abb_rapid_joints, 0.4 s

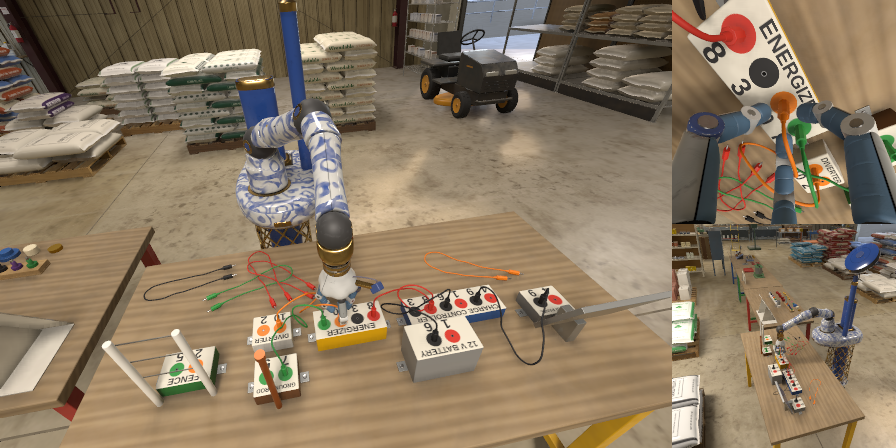R joints -38 61 -39 69 39 63 55, 614 176 103, -2 0 -100, 52 -86 -1, 29, tips 0 -23 147, 19 11 146, -19 11 146. Torso joints 581. Base. Camera 1080 132 714, -80 8 -60, 15 99 -6
MoveAbsJ [-38.0,61.0,-38.9,69.2,38.5,63.3,55.3], vmax, fine, tool0;
g_MoveTo 28.7;
Set_thumb [0.0,-22.5,146.5];
Set_index [19.3,11.2,146.3];
Set_middle [-19.2,11.4,146.5];
Set_torso [580.9];
Set_base [0.0,0.0,0.0];

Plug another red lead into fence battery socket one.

MoveAbsJ [-39.1,55.2,-40.7,73.7,37.2,63.9,56.1], vmax, fine, tool0;
g_MoveTo 28.8;
Set_index [20.1,11.4,146.7];
Set_middle [-19.3,11.7,146.4];
Set_base [0.1,0.0,0.0];
